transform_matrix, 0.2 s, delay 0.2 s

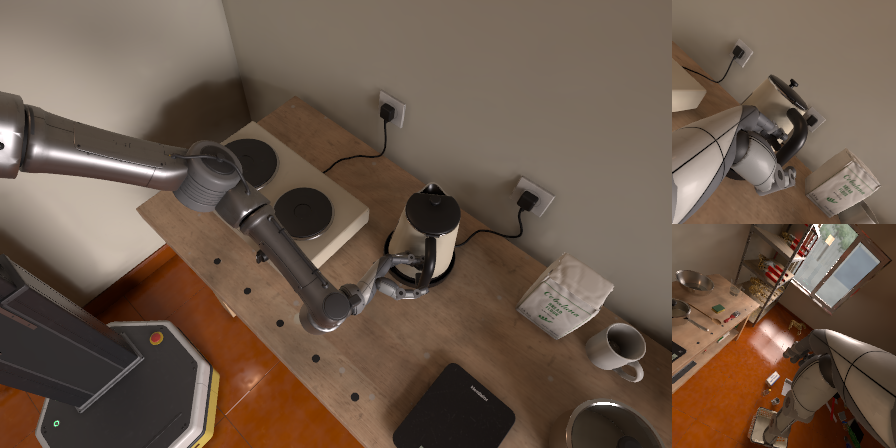R 673 56 1481, 0 0 -100, 100 0 0, 104, tips 9 -10 133, 25 112 135, 7 113 135, -11 113 131. L 593 716 948, 78 58 -22, 59 -80 0, 44, tips 16 -32 132, 24 -99 138, 6 -85 135, -11 -96 131. Camera 723 327 1790, -37 37 -85, 73 69 -1
right matrix: 0.000 1.000 -0.004 0.673 1.000 0.000 -0.002 0.056 -0.002 -0.004 -1.000 1.481; gripper: 0.104; thumb: 0.009 -0.010 0.133; index: 0.025 0.112 0.135; middle: 0.007 0.113 0.135; ring: -0.011 0.113 0.131
left matrix: 0.181 0.595 0.783 0.593 0.132 -0.804 0.580 0.716 0.975 -0.001 -0.224 0.948; gripper: 0.044; thumb: 0.016 -0.032 0.132; index: 0.024 -0.099 0.138; middle: 0.006 -0.085 0.135; ring: -0.011 -0.096 0.131

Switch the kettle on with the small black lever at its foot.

right matrix: 0.000 1.000 -0.002 0.672 1.000 0.000 -0.001 0.056 -0.001 -0.002 -1.000 1.481
left matrix: 0.339 0.562 0.755 0.548 0.252 -0.827 0.502 0.698 0.907 0.019 -0.422 0.949; gripper: 0.065; thumb: 0.012 -0.014 0.134; index: 0.025 -0.100 0.135; middle: 0.007 -0.088 0.135; ring: -0.011 -0.089 0.131
